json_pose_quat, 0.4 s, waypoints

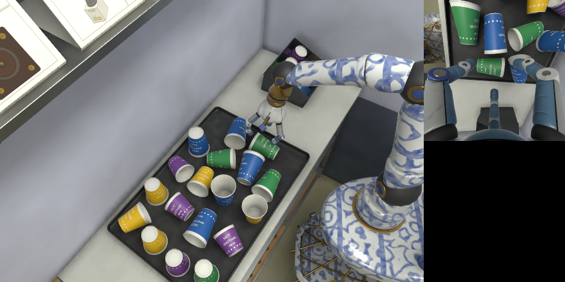R 444 -165 187, 17 9 -98, 68 -73 5, 76, tips 0 -46 147, 40 23 147, -40 23 146. Base. Camera 439 492 1111, 16 -54 -83, -98 -17 -7
{"arm": {"position": [0.444, -0.165, 0.187], "rotation": [0.012, -0.926, -0.364, -0.094], "gripper": 0.076, "thumb": [0.000, -0.046, 0.147], "index": [0.040, 0.023, 0.147], "middle": [-0.040, 0.023, 0.146]}, "base": [0.000, 0.000, 0.000]}

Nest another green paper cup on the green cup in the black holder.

{"arm": {"position": [0.487, -0.029, 0.179], "rotation": [0.020, -0.874, -0.482, -0.064], "middle": [-0.040, 0.023, 0.147]}}
